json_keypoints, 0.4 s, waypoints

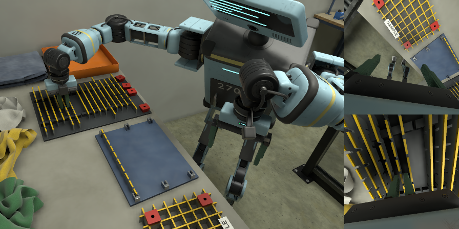R 405 -650 37, 0 -1 -100, -82 57 -1, 13. L 540 59 257, 0 0 -100, 0 -100 0, 110. Base. Camera 1065 76 730, -74 -28 -61, -42 90 10
{"right": {"points": [405.3, -648.7, 156.7, 419.1, -659.9, 36.9, 391.6, -640.8, 36.6]}, "left": {"points": [539.8, 59.0, 376.7, 539.8, -6.0, 256.7, 539.7, 124.0, 256.7]}, "base": [0.0, 0.0, 0.000]}

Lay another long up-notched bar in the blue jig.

{"right": {"points": [406.2, -649.1, 156.4, 414.1, -656.2, 36.4, 397.3, -644.5, 36.4]}, "base": [-0.1, -0.1, 0.000]}
